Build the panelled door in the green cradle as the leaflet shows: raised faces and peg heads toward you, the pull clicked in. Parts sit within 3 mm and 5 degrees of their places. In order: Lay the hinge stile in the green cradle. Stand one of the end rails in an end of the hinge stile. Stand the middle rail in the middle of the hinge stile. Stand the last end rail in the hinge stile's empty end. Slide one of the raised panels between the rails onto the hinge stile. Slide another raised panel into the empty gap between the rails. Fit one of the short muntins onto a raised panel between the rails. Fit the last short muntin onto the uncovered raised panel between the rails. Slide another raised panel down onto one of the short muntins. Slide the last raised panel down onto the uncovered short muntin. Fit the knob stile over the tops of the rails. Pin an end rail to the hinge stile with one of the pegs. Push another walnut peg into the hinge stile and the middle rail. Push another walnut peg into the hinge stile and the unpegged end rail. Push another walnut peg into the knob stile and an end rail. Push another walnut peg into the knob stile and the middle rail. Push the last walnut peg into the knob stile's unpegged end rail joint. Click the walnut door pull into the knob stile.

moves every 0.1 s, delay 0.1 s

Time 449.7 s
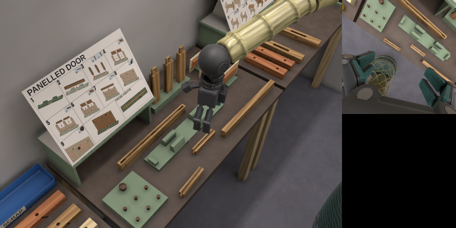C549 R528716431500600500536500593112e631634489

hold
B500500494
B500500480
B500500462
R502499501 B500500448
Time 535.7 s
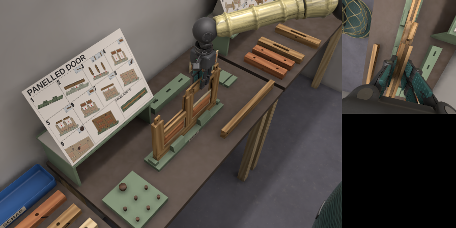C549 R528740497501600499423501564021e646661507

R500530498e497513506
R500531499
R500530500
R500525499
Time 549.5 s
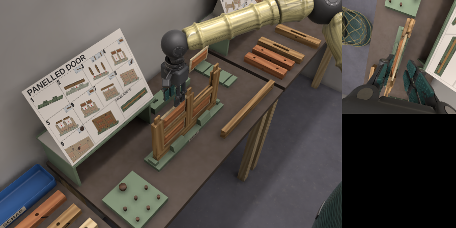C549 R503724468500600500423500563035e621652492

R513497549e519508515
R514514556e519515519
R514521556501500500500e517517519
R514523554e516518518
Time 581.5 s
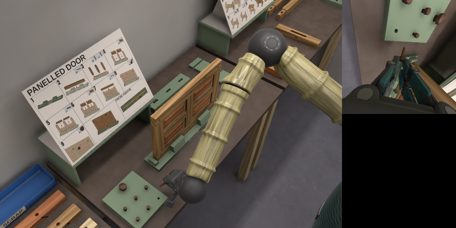C549 R501780413474577559445439556012e572672462

R507511518480530523500e521523540
R505510519480530524500e524525541
R503510520481530524500e526527541
R502510521481530524500e527529539
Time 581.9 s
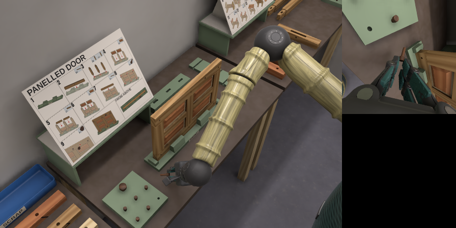C549 R503785421470583547499451587012e582681480

R502510521481530524500e528530537
R502510520481528523500e528530533
R500509519483526521500e526530529
R496506517488519515500e519523520
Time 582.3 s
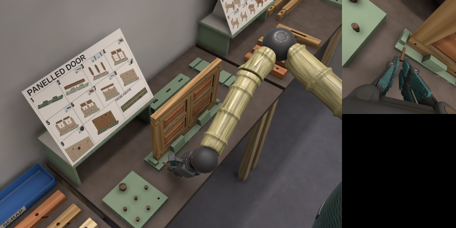C549 R504789431459583538554489583012e596697498

R494504514493510509500e512516512
R494501508497505504500
R497500504499502502500
hold
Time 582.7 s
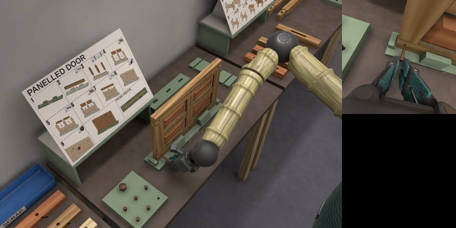C549 R502790435456582536563500577012e599701502

hold
hold
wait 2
R499499499
hold
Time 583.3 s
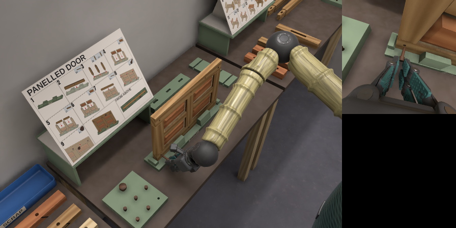C549 R502790435455582537563500577012e599701502

hold
hold
R500500500499500500500
R498499501499499499500
R496499503499498499500
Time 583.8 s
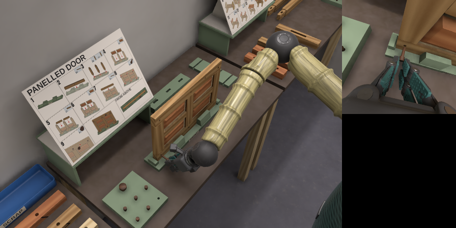C549 R501790435455582536563501577012e599702502

R495499504
R496499504
R496499503
R495500503
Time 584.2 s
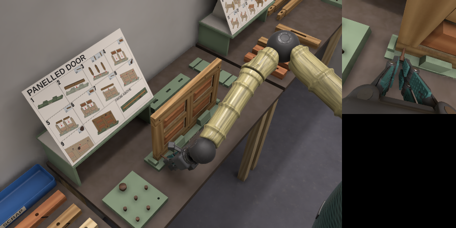C549 R500790437455583535562501578012e600701502

R495500503
R496500503
R496500503
R495499503
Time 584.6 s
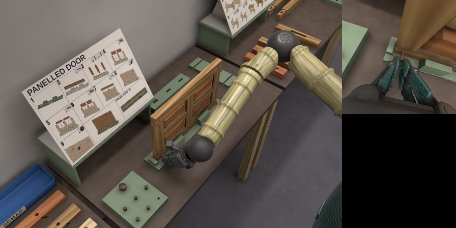C549 R498790438455583535562501578012e600701502

R495499503
R496500503
R496500503
R496500502
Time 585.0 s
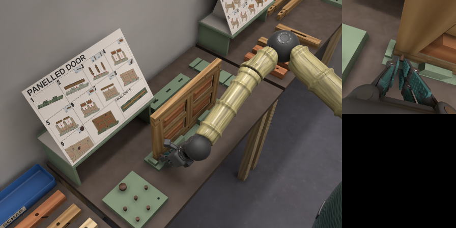C549 R496790439455582535562501578012e600701502

hold
hold
R499500500500500500514
hold
